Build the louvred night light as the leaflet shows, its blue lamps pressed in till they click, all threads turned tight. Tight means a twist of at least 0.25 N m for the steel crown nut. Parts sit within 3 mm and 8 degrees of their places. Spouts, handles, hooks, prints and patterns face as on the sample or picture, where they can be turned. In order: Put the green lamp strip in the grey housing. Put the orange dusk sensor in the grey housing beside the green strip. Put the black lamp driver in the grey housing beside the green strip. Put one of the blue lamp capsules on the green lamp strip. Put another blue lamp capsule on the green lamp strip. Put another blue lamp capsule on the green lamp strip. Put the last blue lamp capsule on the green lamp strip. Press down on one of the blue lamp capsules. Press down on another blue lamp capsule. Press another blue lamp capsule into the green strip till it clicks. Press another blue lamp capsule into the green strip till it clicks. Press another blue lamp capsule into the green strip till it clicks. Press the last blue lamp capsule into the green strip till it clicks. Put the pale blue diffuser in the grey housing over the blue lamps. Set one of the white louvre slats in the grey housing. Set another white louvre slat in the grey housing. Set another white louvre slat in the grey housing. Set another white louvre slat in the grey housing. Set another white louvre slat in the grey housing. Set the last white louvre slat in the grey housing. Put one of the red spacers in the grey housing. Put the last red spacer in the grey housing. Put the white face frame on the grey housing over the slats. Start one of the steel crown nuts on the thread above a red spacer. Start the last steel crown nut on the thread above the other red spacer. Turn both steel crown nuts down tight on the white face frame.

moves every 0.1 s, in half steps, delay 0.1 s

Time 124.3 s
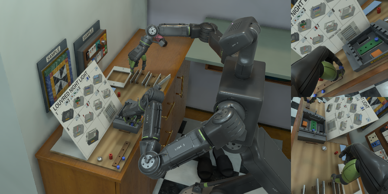C537 R492757649501600500423500436036t515511624i515582626m506543574r490540566l478539559e583709669 L488768558499600500594501466000t515463624i516441625m506455563r490457556l478458551e510750476

L506504605501500503500e493490598
L498508602e487470585
L492512591e492470574
L490516577e503484565
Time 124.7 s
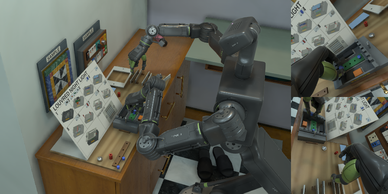C537 R492757649501600500423500436036t515511624i515582626m506543574r490540566l478539559e583709669 L489770581498600500594502466000t515463624i516441625m506455563r490457556l478458551e508748497

L493524547e509500538
L497530518
L500530500
L500522496
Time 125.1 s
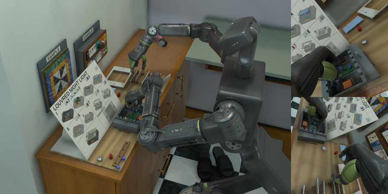C537 R492757649501600500423500436036t515511624i515582626m506543574r490540566l478539559e583709669 L488776590498600500594502467000t515463624i516441625m506455563r490457556l478458551e509746507

hold
L501502498
hold
hold
L501498496503500503500
